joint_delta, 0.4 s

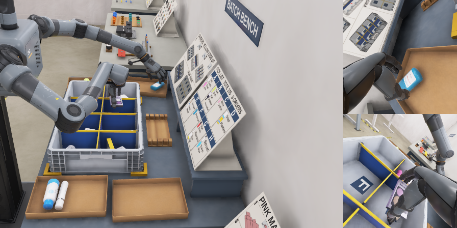R joints 51 34 -57 110 78 -66 -24, 454 82 139, -1 1 -100, -13 99 2, 87, tips 17 -5 124, 28 98 125, 6 99 125, -17 98 121. L joints 47 66 -59 62 105 -29 -55, 697 479 65, 27 21 -94, -77 64 -8, 59, tips 16 -8 123, 27 -84 125, 6 -85 125, -16 -85 121. Torso joints 646. Base. Camera 513 -1372 972, 14 84 -52, 99 -10 9

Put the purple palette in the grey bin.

R499501500501500500500485t501530502i498480501m500493501r500494501 L498501502500502500497499t500500500i500499500m500501500r500500500 B500500500
